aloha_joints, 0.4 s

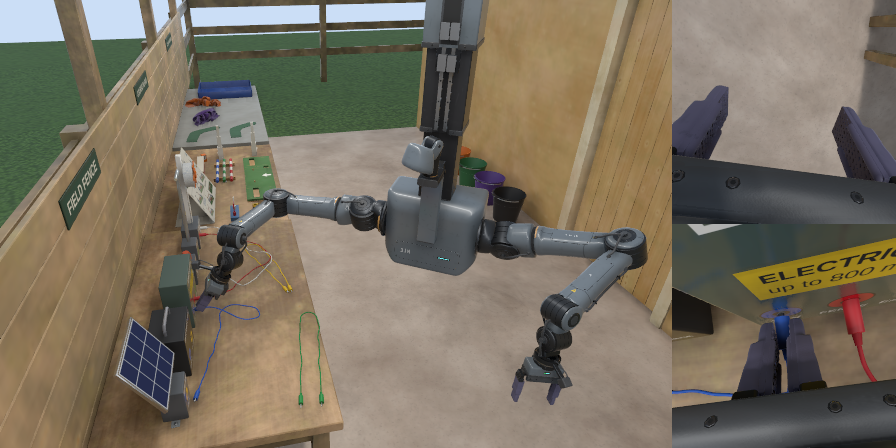R joints 66 88 -64 92 -70 -29 -36, 466 -684 68, 35 -45 -82, -82 -57 -4, 12. L joints -28 111 15 124 -60 4 -24, 393 405 24, 14 -6 -99, 37 -92 11, 94. Torso joints 327. Base. Camera 1463 248 1127, -80 -34 -50, -39 92 0
[-0.495, 1.932, 0.269, 2.156, -1.042, 0.072, -0.421, 1.00, 1.143, 1.539, -1.116, 1.613, -1.221, -0.511, -0.622, 0.13, 0.327, 0.000, 0.000, 0.000]

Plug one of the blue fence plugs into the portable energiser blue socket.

[-0.515, 1.947, 0.283, 2.155, -1.026, 0.073, -0.408, 1.00, 1.148, 1.527, -1.109, 1.563, -1.191, -0.522, -0.668, 0.00, 0.327, 0.000, 0.000, 0.000]
